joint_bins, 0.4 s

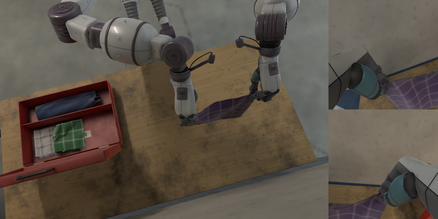R joints 151 24 -96 75 71 -79 83, 958 -46 1162, 20 17 -97, 89 -44 10, 0, tips 19 51 154, 27 68 156, 6 62 153. L joints 143 39 -84 77 76 -72 46, 955 198 1157, 11 -16 -98, -99 -6 -10, 0, tips 20 -47 154, 31 -63 155, 7 -58 153. Torso joints 279. Base. Camera 1165 -187 2020, -29 6 -96, 30 95 -4

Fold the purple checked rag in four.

119 134 123 140 110 140 137 1 128 128 128 128 128 128 128 128 128 119 134 123 139 114 146 138 0 128 128 128 128 128 128 128 128 128 128 128 128 128
